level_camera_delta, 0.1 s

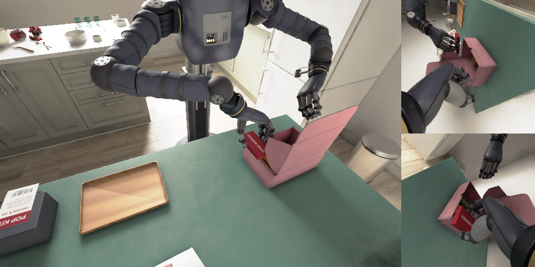R 169 444 424, 17 94 -30, 91 -3 42, 49, tips 13 15 124, 21 79 125, 4 79 125, -12 75 122, -27 77 109. L 412 432 546, 32 71 -63, 89 0 45, 33, tips 15 -23 125, 21 -71 125, 4 -71 125, -12 -72 121, -28 -73 109. Base. Camera 1419, 0 70 72, 100 0 0

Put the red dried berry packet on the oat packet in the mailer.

R547508510500500500485t500512498i500495499m500495499r500499500l500500500 L500500500500500500501t500500500i500500500m500500500r500500500l500500500
